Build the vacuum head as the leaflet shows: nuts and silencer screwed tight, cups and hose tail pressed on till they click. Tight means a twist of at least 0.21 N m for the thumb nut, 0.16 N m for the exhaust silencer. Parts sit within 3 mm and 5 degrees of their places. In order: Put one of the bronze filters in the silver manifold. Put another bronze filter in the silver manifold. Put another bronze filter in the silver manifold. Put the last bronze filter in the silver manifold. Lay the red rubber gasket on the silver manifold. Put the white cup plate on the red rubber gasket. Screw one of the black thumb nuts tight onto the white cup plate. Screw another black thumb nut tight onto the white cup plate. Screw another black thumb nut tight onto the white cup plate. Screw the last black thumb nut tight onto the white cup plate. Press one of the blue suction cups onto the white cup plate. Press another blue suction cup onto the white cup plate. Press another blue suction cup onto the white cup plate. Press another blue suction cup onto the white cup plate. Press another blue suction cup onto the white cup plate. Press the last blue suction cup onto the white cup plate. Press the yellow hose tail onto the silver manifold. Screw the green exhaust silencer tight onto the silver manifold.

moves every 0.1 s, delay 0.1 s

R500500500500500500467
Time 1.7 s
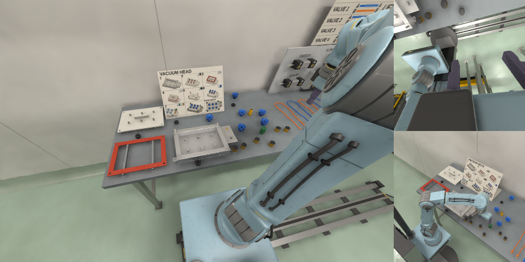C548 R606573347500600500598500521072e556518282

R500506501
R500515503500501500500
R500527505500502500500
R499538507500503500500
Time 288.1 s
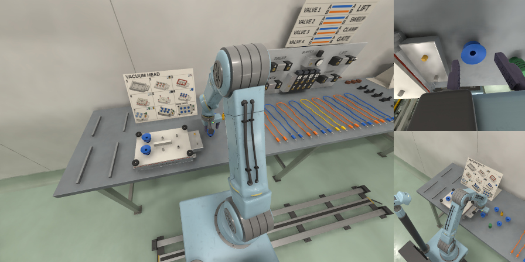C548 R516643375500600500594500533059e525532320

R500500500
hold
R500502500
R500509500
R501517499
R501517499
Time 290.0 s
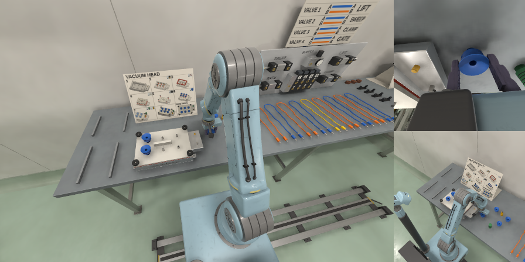C548 R517650375500600500594500533046e524535324

hold
R500500500
hold
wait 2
R500491500
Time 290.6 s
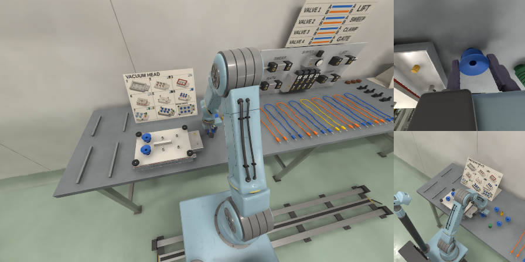C548 R517650375500600500594500533046e524535325

R497480499
R487472496
R475469493500499499500
R465473490
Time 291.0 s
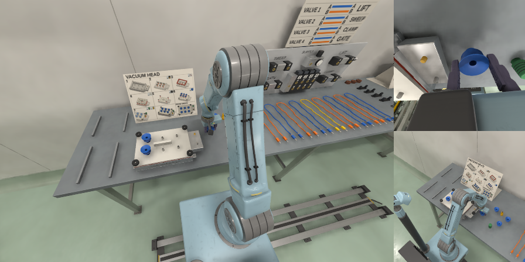C548 R513641374500600500594500533046e523530316

R458478489500499500500
R455483488499498501500
R455486488
R454486488500499500500
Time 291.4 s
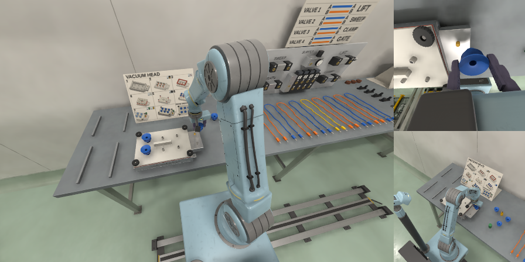C548 R495631369500600500594500535046e517528310

R454487488500499500500
R453487487500498500500
R454487487
R453487487500499500500
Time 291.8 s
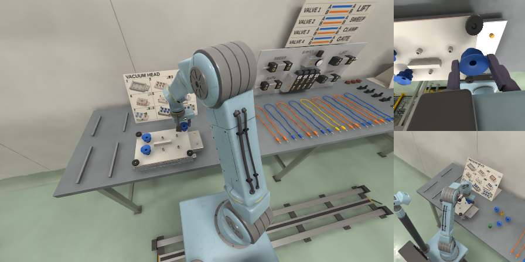C548 R475626363500600500593500537046e510529306

R453489488500499500500
R455496488
R461503489500499501500
R475508493
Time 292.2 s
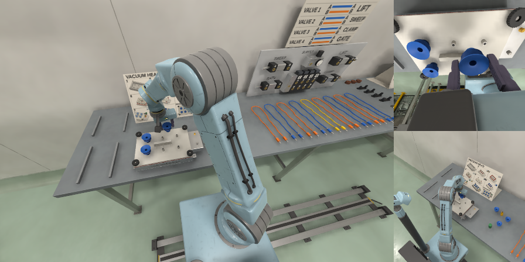C548 R457622359501600500593499538046e504531305

R490512498500499500500
R498510500
R499506500
R500502500
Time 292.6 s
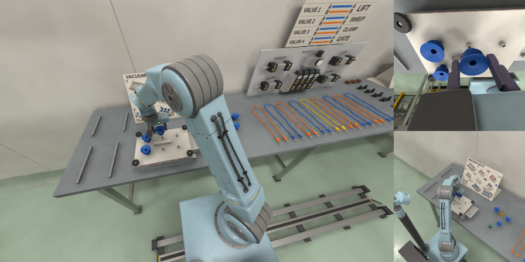C548 R450627357500600500592500539046e499534306

hold
hold
hold
hold
R501505500
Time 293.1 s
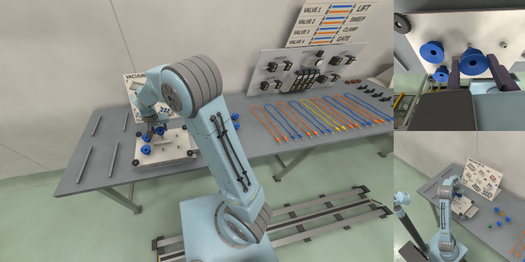C548 R450627357500600500592500539046e499534307

R501510500
R501511500
R501509500
R500508500
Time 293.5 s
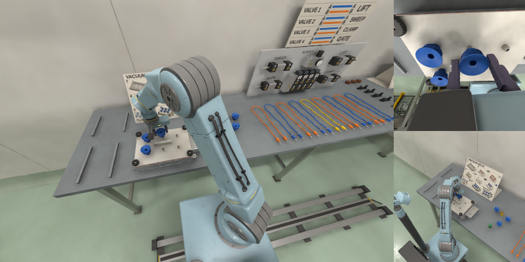C548 R451631357500600500592500539046e498535308

R500507500
R500506500
R500506500
R500507500
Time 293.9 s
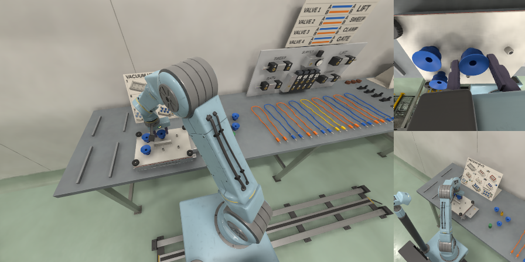C548 R451634357500600500592500539046e497536309

R500507500
R501507500
R500507500
hold
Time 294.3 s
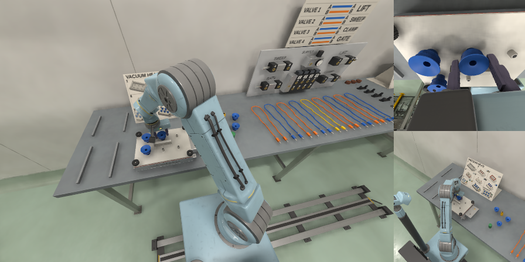C548 R450636357500600500592500539046e496537310

hold
R501502500
R501499500
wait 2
R500499500500500500514
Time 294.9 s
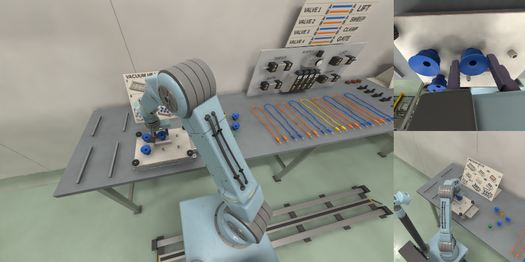C548 R451636357500600500592500539046e496536309

R500499500500500500506
hold
R501499501
hold
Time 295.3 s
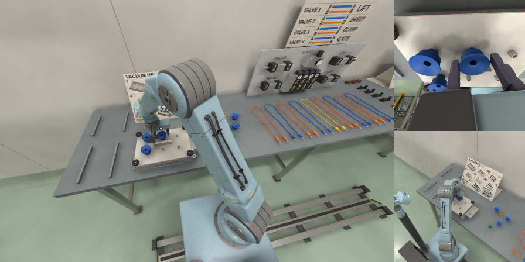C548 R451636357500600500592500539052e496536309

R500498500
R499496500
R499489500
R502481501
R514478509500499500500
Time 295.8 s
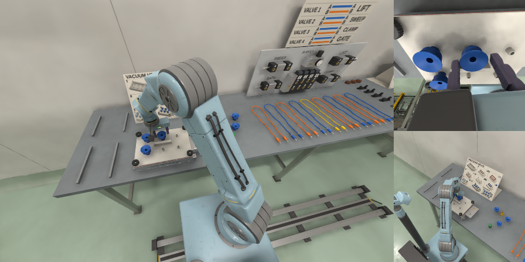C548 R451631357500600500592500539052e498535308

R527480519500498500500
R535490525500498500500
R539498527500497500500
R542503529500497500500
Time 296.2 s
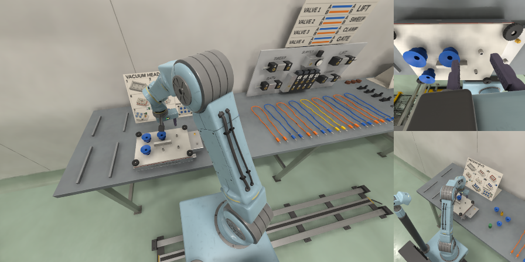C548 R462626365500600500591500541052e504532309

R543505530500497500500
R542506529500497500500
R542506529500497500507
R542506529500498500500
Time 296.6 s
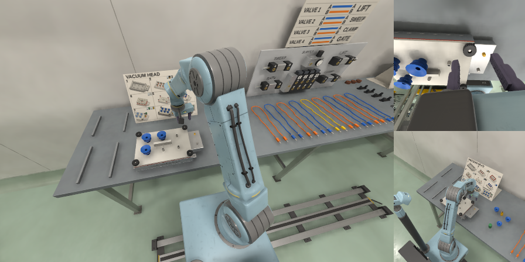C548 R484628380500600500589500546053e514534318

R542506529500498500500
R542506528500497500500
R542506528500497500500
R542505529501497499500
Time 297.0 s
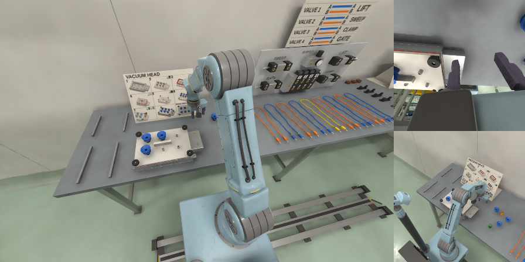C548 R500631391499600499587501550059e519536324

R542506529501497499500
R541509528500498500500
R539513527500498500500
R531517522500498500500
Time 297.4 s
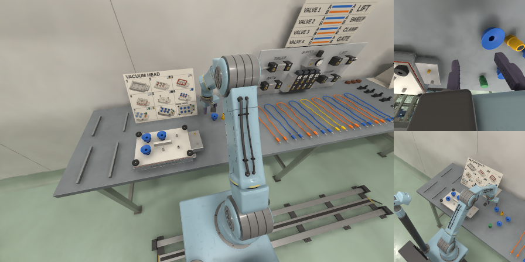C548 R521635405500600500584500553059e529543335

R520519514500498500500
R510516507
R504512502
R500506499
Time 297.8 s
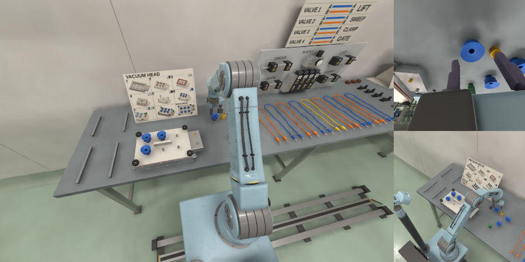C548 R526641409500600499583500555059e532547340

R499504500
hold
hold
hold
R500510499
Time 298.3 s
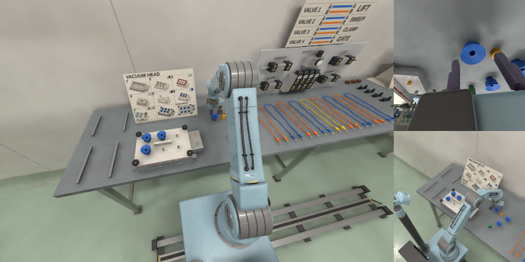C548 R526643409500600500584500555059e532548341

R500519499
R500519500
R500513500
R501507500
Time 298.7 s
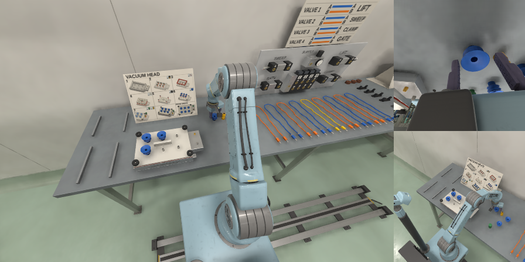C548 R526649408500600500584500555059e532551343

R502502501
hold
hold
R500500500501500500480
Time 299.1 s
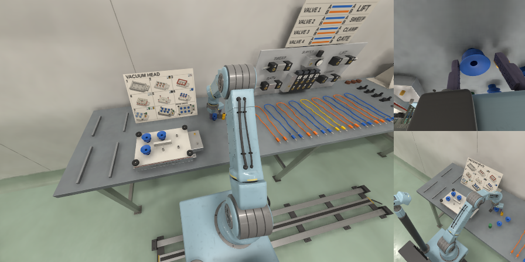C548 R527651409500600500584500555059e532551344

hold
R500500500500500500500
hold
hold
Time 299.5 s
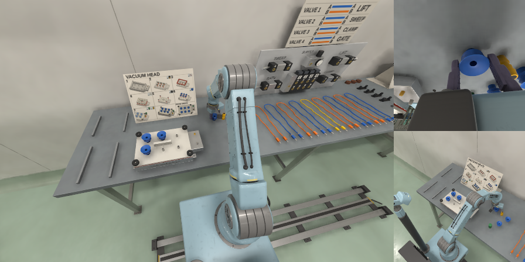C548 R527650409500600500584500555047e532551343

hold
hold
R500500500500500500490
hold
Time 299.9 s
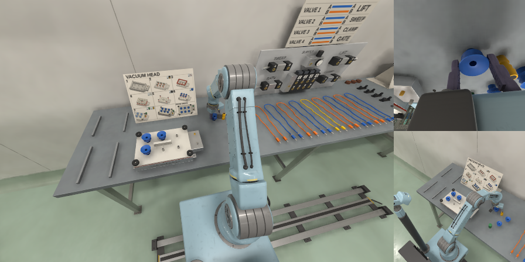C548 R527650409500600500584500555046e532551343

hold
hold
hold
R500490499
R497479497
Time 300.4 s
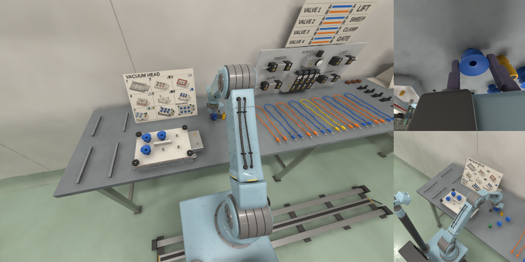C548 R527649408500600500584500555046e532550342

R488471488
R477470478500501500500
R469474469
R466482466499501500500
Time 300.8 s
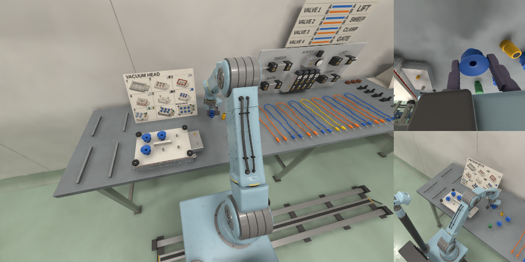C548 R518637400500600501584499554046e528540332

R464488465499501500500
R464489464499502500500e482484473
R463489463
R463490464500501500500
